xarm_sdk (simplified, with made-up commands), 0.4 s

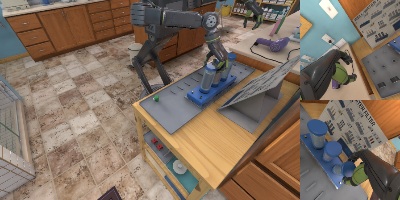R 571 -193 982, -18 -7 -98, 93 33 -19, 54, tips 15 10 125, 23 79 125, 6 79 124, -10 40 64, -21 39 58. L 496 321 1048, 4 0 -100, -100 0 -4, 41, tips 15 -19 124, 23 -74 126, 6 -75 126, -10 -40 66, -22 -39 60. Base. Camera 863 -825 1379, -57 43 -70, 63 77 -3
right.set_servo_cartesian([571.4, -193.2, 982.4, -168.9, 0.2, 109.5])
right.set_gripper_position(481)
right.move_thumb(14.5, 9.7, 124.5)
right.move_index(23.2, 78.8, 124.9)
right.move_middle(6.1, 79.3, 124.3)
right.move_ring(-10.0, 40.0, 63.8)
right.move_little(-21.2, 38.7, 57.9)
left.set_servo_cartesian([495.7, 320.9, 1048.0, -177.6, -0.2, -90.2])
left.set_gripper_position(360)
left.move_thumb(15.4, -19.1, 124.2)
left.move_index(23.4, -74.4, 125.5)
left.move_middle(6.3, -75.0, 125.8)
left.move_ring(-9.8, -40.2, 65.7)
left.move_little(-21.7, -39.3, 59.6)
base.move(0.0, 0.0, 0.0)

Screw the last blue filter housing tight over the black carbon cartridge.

right.set_servo_cartesian([572.6, -194.8, 983.4, -169.7, 0.2, 84.7])
right.set_gripper_position(317)
right.move_thumb(16.9, 35.7, 120.4)
right.move_index(22.2, 66.1, 123.8)
right.move_middle(6.1, 68.0, 123.0)
right.move_ring(-9.9, 39.9, 59.5)
right.move_little(-20.5, 39.6, 54.0)
left.set_servo_cartesian([495.8, 321.0, 1047.9, -177.7, -0.2, -90.3])
left.set_gripper_position(359)
left.move_thumb(15.3, -18.5, 124.3)
left.move_index(23.6, -75.2, 125.6)
left.move_middle(6.3, -75.3, 125.8)
left.move_ring(-9.8, -40.2, 65.8)
left.move_little(-21.3, -39.2, 58.9)
base.move(0.2, 0.1, 0.0)
